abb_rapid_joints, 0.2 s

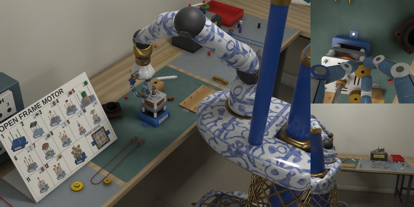R joints -64 44 -58 114 50 51 -4, 454 138 133, 0 1 -100, 95 -31 -1, 17, tips 0 -16 145, 16 1 145, -10 15 145. Torso joints 581. Base. Camera -522 1297 1257, 49 -62 -61, -79 -62 0
MoveAbsJ [-63.7,44.0,-58.2,114.4,50.4,51.3,-4.3], vmax, fine, tool0;
g_MoveTo 17.4;
Set_thumb [0.0,-15.9,145.3];
Set_index [16.4,1.0,144.9];
Set_middle [-10.1,14.6,144.9];
Set_torso [581.1];
Set_base [0.0,0.0,0.0];

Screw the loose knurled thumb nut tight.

MoveAbsJ [-64.4,44.8,-59.6,114.5,51.6,52.1,3.1], vmax, fine, tool0;
g_MoveTo 1.3;
Set_thumb [0.0,4.0,134.3];
Set_index [-15.6,0.0,126.8];
Set_middle [7.9,-13.3,125.9];
